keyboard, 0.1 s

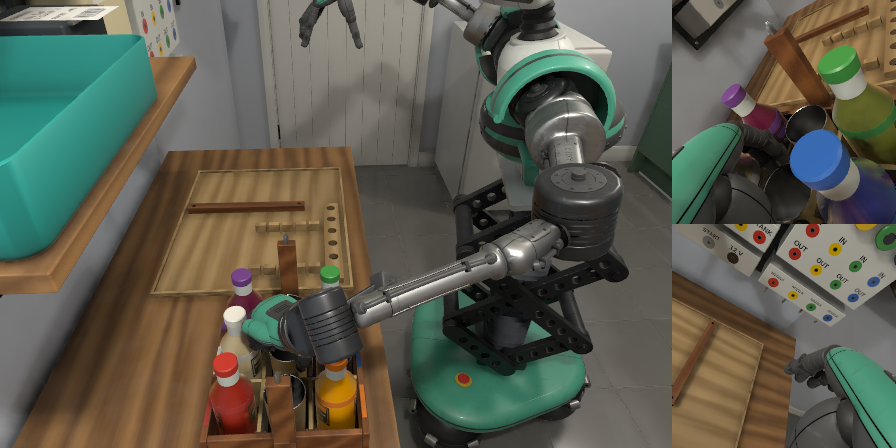R -10 270 1046, 0 100 0, -99 0 17, 96, tips 15 -12 123, 21 106 124, 4 106 125, -13 107 122, -28 104 102. L -73 543 447, -5 99 14, 64 14 -76, 48, tips 15 -15 124, 24 -79 126, 6 -78 125, -10 -42 56, -22 -41 51. Base. Camera 641, 0 58 81, 100 0 0

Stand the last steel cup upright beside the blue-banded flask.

L> thumb 0 3 0 index 0 -2 0 middle 0 -2 0
